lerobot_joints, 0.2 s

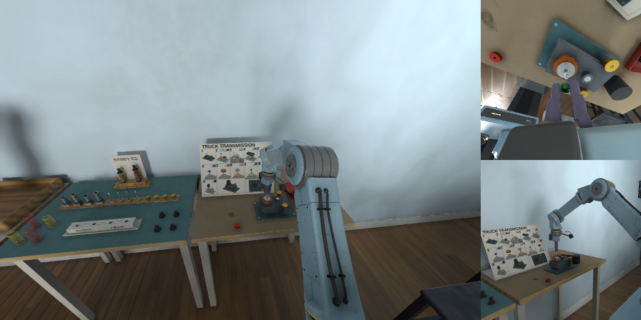R joints 7 42 8 80 -25 69 -57, 654 -25 937, 0 0 -100, 65 -76 0, 13. Torso joints 477. Camera 30 174 1489, 86 -10 -51, -11 -99 0
{"j1.pos": 6.9, "j2.pos": 41.8, "j3.pos": 7.7, "j4.pos": 79.8, "j5.pos": -25.4, "j6.pos": 69.3, "j7.pos": -57.2, "grip.pos": 18, "t1.pos": 476.6}

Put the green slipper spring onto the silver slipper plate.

{"j1.pos": 7.0, "j2.pos": 42.4, "j3.pos": 7.7, "j4.pos": 79.8, "j5.pos": -25.2, "j6.pos": 68.4, "j7.pos": -57.0, "grip.pos": 0, "t1.pos": 476.6}
